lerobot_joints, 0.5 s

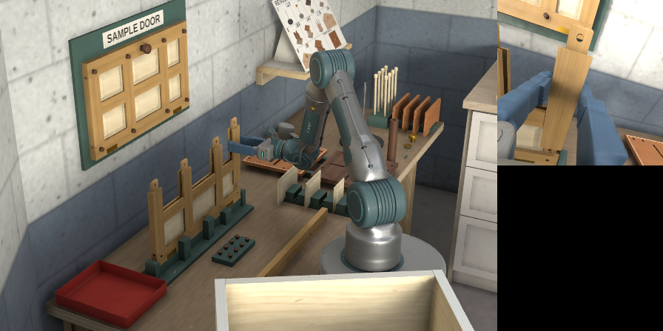R joints 43 41 119 137 75 13, 618 -327 258, 100 -3 0, -3 -100 0, 43. Torso joints 136. Base. Camera -509 1792 1310, 41 -80 -43, -89 -45 0
{"j1.pos": 43.2, "j2.pos": 41.5, "j3.pos": 118.6, "j4.pos": 136.9, "j5.pos": 75.1, "j6.pos": 13.4, "grip.pos": 48, "t1.pos": 135.8, "forward.pos": 0.0, "left.pos": 0.0, "turn_left.pos": 0.0}

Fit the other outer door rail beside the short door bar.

{"j1.pos": 43.2, "j2.pos": 44.3, "j3.pos": 118.0, "j4.pos": 137.3, "j5.pos": 76.8, "j6.pos": 11.9, "grip.pos": 38, "t1.pos": 135.8, "forward.pos": 0.0, "left.pos": 0.1, "turn_left.pos": 0.0}
